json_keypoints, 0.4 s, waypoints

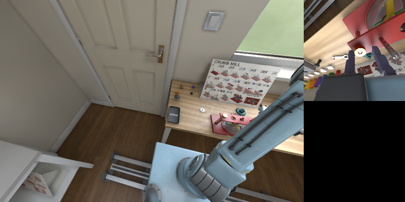R 390 -362 136, 1 0 -100, 31 95 0, 39. Base. Camera 12 201 659, 58 14 -80, 23 -97 0
{"arm": {"points": [389.1, -361.5, 256.2, 380.7, -390.1, 136.2, 399.1, -333.7, 136.1]}, "base": [0.0, 0.0, 0.000]}

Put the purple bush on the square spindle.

{"arm": {"points": [396.8, -351.1, 303.9, 389.9, -380.8, 184.1, 402.8, -322.9, 183.7]}, "base": [0.0, -0.1, 0.000]}
